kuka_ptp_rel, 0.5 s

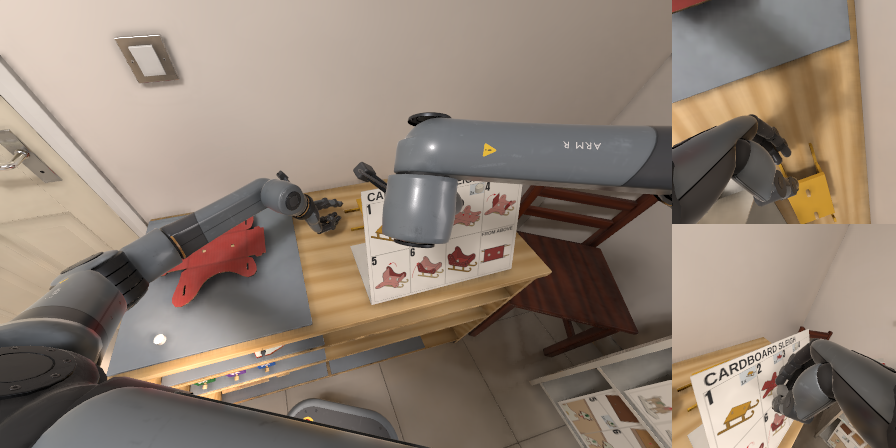R joints 88 58 -74 128 -127 104 -48, 477 -79 283, 33 11 -94, 71 -69 16, 13, tips 16 31 124, 25 61 124, 6 61 124, -14 43 56. L joints 33 46 -41 81 -110 48 -23, 643 103 83, 67 -69 -28, 20 -19 96, 29, tips 17 -24 124, 26 -70 125, 6 -69 125, -13 -40 67. Torso joints 637. Base. Head 10 50. Camera 126 13 648, 63 11 -77, 17 -99 0

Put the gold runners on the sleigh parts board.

R: PTP_REL {A1 -0.03, A2 0.02, A3 -0.01, A4 -0.04, A5 -0.02, A6 -0.06, A7 -0.04}
R: GRIP(0.0)
R: SET_thumb({thumb_x 1.4, thumb_y 0.7, thumb_z -0.7})
L: PTP_REL {A1 2.92, A2 -5.58, A3 -1.77, A4 -6.85, A5 -1.51, A6 -1.38, A7 -0.89}
L: GRIP(29.3)
